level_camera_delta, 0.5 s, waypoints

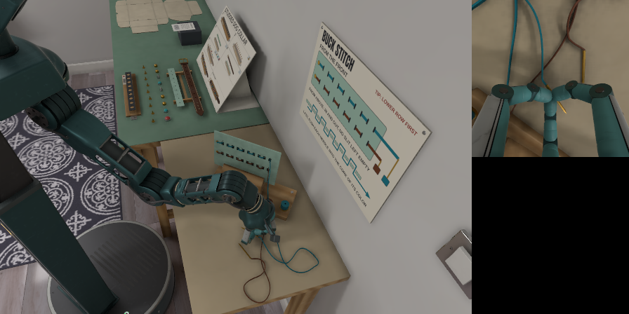R 92 875 487, 1 100 0, -100 1 3, 0, tips 0 -6 136, 10 6 136, -6 3 136. Base. Camera 889, 3 74 67, 100 -4 0

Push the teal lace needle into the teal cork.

R482517511500500501500t500512490i482490485m515491485 B500500500
